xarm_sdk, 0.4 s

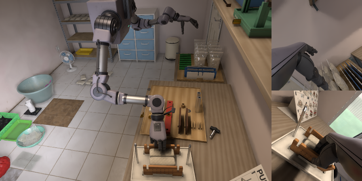R 371 -567 97, 1 -4 -100, 17 -98 4, 19, tips 15 30 124, 22 64 125, 5 63 125, -11 40 65, -27 37 59. L 499 380 347, 43 0 -90, -90 0 -43, 96, tips 15 12 123, 26 -105 124, 5 -106 125, -16 -106 122, -40 -102 103. Base. Camera 425 -1119 872, -22 76 -61, 97 21 -8
right.set_servo_cartesian([371.3, -567.3, 96.6, 177.9, -0.4, 9.9])
right.set_gripper_position(165)
right.move_thumb(14.6, 30.1, 123.8)
right.move_index(22.0, 64.0, 124.9)
right.move_middle(5.0, 63.4, 125.3)
right.move_ring(-11.3, 40.2, 65.0)
right.move_little(-27.0, 37.3, 58.7)
left.set_servo_cartesian([498.9, 380.0, 347.2, -154.8, 0.1, -90.1])
left.set_gripper_position(850)
left.move_thumb(15.0, 12.0, 123.1)
left.move_index(25.9, -105.4, 124.4)
left.move_middle(5.0, -106.2, 125.3)
left.move_ring(-16.1, -106.3, 121.7)
left.move_little(-39.7, -102.0, 103.2)
base.move(0.0, 0.0, 0.0)

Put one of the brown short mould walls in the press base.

right.set_servo_cartesian([375.1, -561.8, 119.1, 177.9, -0.4, 12.4])
right.set_gripper_position(193)
right.move_thumb(14.6, 28.0, 124.8)
right.move_index(22.0, 64.9, 125.9)
right.move_middle(5.0, 65.4, 125.3)
right.move_ring(-11.5, 40.3, 65.3)
right.move_little(-27.3, 37.2, 58.8)
left.move_thumb(15.0, 11.9, 123.1)
